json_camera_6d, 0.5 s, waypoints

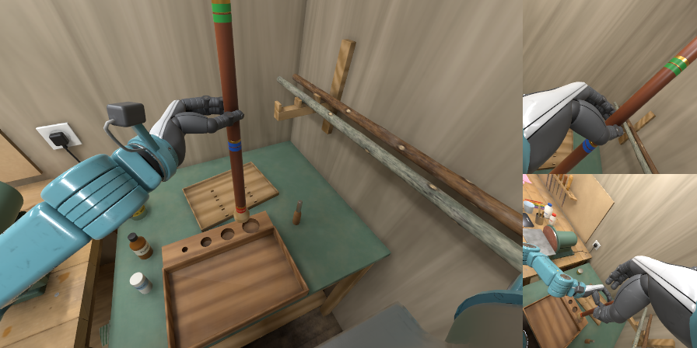R -66 -143 83, -1 72 70, -68 -52 51, 50, tips 15 15 124, 21 79 125, 4 79 126. L -53 -108 356, 86 -29 41, 50 60 -62, 16, tips 16 -27 124, 22 -57 125, 5 -58 125. Base. Head -22 44. Camera 638, 0 -72 -69
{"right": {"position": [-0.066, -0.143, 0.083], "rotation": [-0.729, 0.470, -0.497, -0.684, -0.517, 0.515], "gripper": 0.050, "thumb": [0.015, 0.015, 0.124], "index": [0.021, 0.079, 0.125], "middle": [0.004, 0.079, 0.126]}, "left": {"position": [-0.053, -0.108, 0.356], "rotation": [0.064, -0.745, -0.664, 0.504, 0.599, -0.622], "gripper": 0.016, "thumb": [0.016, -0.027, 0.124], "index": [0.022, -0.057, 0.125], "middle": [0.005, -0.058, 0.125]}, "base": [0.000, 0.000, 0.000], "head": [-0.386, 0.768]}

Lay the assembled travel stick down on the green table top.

{"right": {"position": [-0.065, -0.143, 0.084], "rotation": [-0.729, 0.470, -0.497, -0.684, -0.516, 0.515], "gripper": 0.050, "thumb": [0.015, 0.014, 0.124], "index": [0.021, 0.079, 0.125], "middle": [0.004, 0.079, 0.125]}, "left": {"position": [-0.052, -0.109, 0.356], "rotation": [0.065, -0.745, -0.664, 0.504, 0.598, -0.623], "gripper": 0.001, "thumb": [0.021, -0.066, 0.107], "index": [0.019, -0.032, 0.112], "middle": [0.005, -0.043, 0.116]}, "base": [0.002, -0.004, -0.034], "head": [-0.386, 0.768]}
